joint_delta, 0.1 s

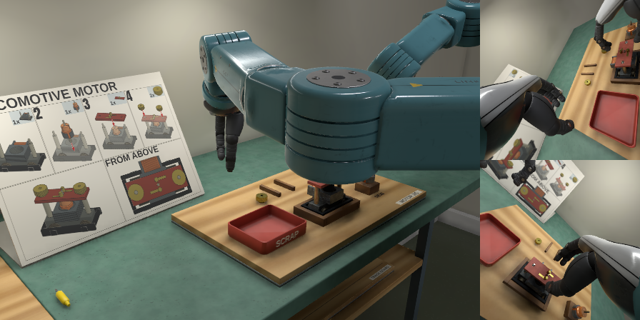R joints 107 9 -106 99 60 -81 104, 515 5 131, 0 0 -100, 99 -15 0, 47, tips 15 16 124, 24 77 125, 7 78 125. L joints 95 44 -83 79 93 -58 -10, 613 210 171, 0 0 -100, -72 69 0, 41, tips 15 -19 124, 24 -75 126, 6 -75 125. Torso joints 295. Base. Camera 114 822 472, 57 -74 -36, -79 -61 1

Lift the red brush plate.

R493494491498493505510498t500501500i500499500m500499500 L500500500500500500500501t500500500i500500500m500499500 B500500500
